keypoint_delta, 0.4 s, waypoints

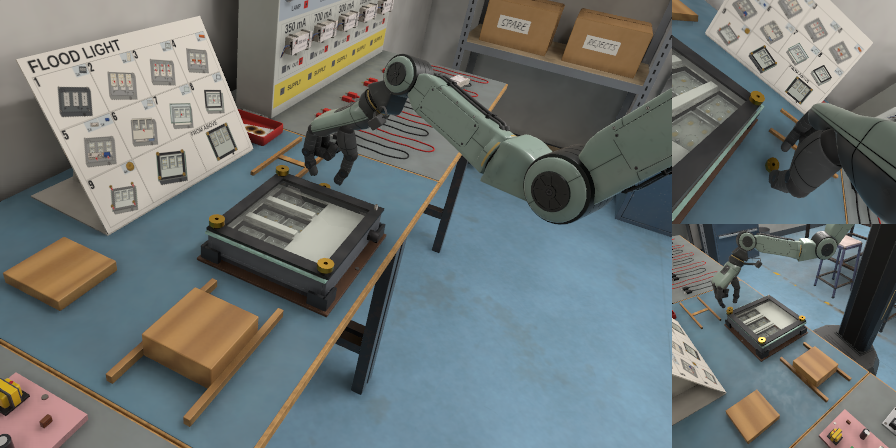R 50 536 959, 0 100 0, -90 0 43, 22, tips 20 28 148, 20 85 150, 8 53 89, -13 49 79. Base. Camera 576, 7 57 82, 99 -13 0

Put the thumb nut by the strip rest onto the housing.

R500526499504499498496499502t500500500i500500500m500500500r500500500
